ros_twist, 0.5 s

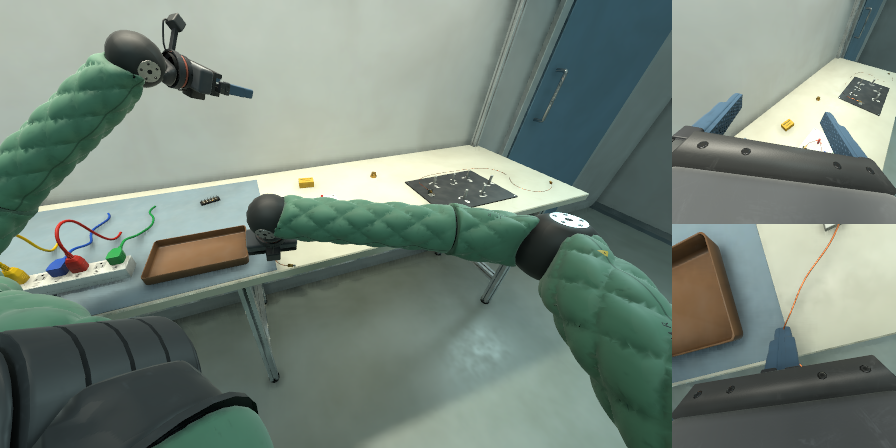R 442 466 27, 24 38 -90, 75 -66 -8, 0. L 581 678 396, 95 6 -31, -1 -98 -22, 110. Camera 131 59 496, 67 44 -60, 55 -83 0

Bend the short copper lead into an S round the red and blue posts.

right_twist: {linear: {x: 0.113, y: -0.208, z: -0.008}, angular: {x: -0.02, y: -0.14, z: 0.45}}
right_gripper: {position: 0.000}
left_twist: {linear: {x: 0.000, y: 0.000, z: 0.000}, angular: {x: 0.00, y: 0.00, z: 0.00}}
left_gripper: {position: 0.110}
